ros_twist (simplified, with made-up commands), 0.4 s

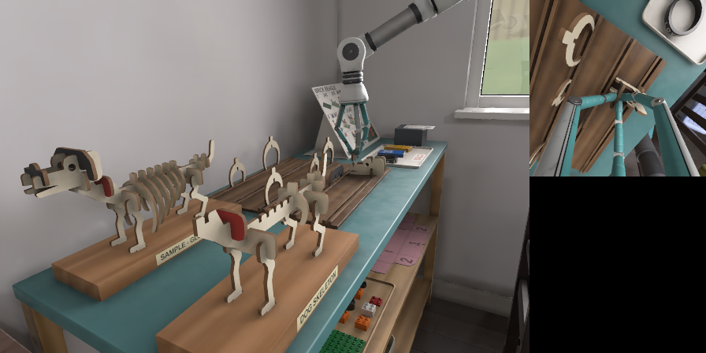R 250 -619 85, -5 4 -100, -88 48 7, 3, tips 0 -8 200, 6 5 200, -5 5 199. Base. Camera 471 459 342, 6 -95 -29, -100 -4 -5

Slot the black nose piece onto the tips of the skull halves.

twist: {linear: {x: 0.001, y: -0.001, z: -0.004}, angular: {x: 0.01, y: 0.00, z: 0.00}}
gripper: {position: 0.004}
thumb: {thumb_x: 0.000, thumb_y: 0.000, thumb_z: 0.000}
index: {index_x: 0.000, index_y: 0.000, index_z: 0.000}
middle: {middle_x: 0.000, middle_y: 0.000, middle_z: 0.000}
cmd_vel: {linear: {x: 0.000, y: 0.000}, angular: {z: 0.000}}
